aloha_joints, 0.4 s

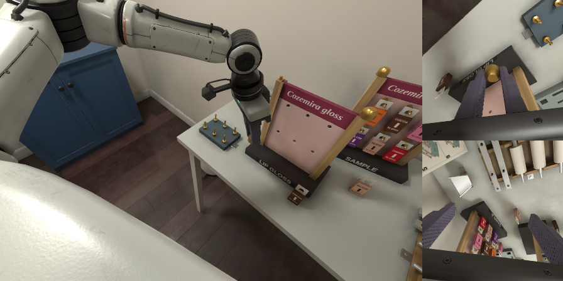R joints 106 72 -81 76 99 -97 -39, 509 -479 328, 28 19 -94, -70 71 -7, 128. L joints 104 33 -110 97 96 -62 15, 518 99 155, 18 -19 -97, 73 68 0, 25. Torso joints 391. Base. Head 28 49. Camera 139 37 557, 58 31 -75, 47 -88 0
[1.807, 0.576, -1.917, 1.698, 1.673, -1.083, 0.269, 0.20, 1.842, 1.251, -1.416, 1.321, 1.725, -1.684, -0.676, 1.00, 0.391, 0.000, 0.000, 0.000, 0.488, 0.854]

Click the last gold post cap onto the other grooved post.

[1.920, 0.487, -1.809, 1.451, 1.857, -1.283, 0.105, 0.00, 1.844, 1.249, -1.415, 1.319, 1.724, -1.686, -0.677, 1.00, 0.390, 0.000, 0.000, 0.000, 0.488, 0.854]
